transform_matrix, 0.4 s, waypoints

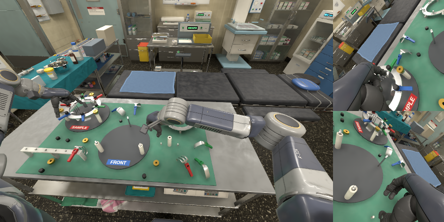R 476 80 136, 1 1 -100, 76 65 1, 33, tips 15 23 124, 24 71 126, 7 70 126, -10 41 66, -22 39 59. L 563 522 179, 0 0 -100, -88 48 0, 72, tips 15 12 123, 15 -105 124, 6 -44 74, -10 -40 66, -21 -38 60. Base. Camera 117 7 606, 73 4 -68, 6 -100 0
right matrix: -0.652 0.758 0.008 0.476 0.758 0.652 0.010 0.080 0.003 0.012 -1.000 0.136; gripper: 0.033; thumb: 0.015 0.023 0.124; index: 0.024 0.071 0.126; middle: 0.007 0.070 0.126; ring: -0.010 0.041 0.066; little: -0.022 0.039 0.059
left matrix: -0.481 -0.876 0.001 0.563 -0.876 0.481 -0.001 0.522 0.001 -0.002 -1.000 0.179; gripper: 0.072; thumb: 0.015 0.012 0.123; index: 0.015 -0.105 0.124; middle: 0.006 -0.044 0.074; ring: -0.010 -0.040 0.066; little: -0.021 -0.038 0.060
base: 0.000 0.000 0.000

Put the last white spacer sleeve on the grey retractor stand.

right matrix: -0.652 0.758 0.002 0.487 0.758 0.652 -0.002 0.012 -0.003 0.000 -1.000 0.097; thumb: 0.015 0.022 0.124; ring: -0.010 0.041 0.065; little: -0.021 0.039 0.059
left matrix: -0.481 -0.877 0.001 0.562 -0.877 0.481 -0.002 0.522 0.001 -0.002 -1.000 0.179; gripper: 0.071; index: 0.016 -0.106 0.124; ring: -0.010 -0.040 0.067
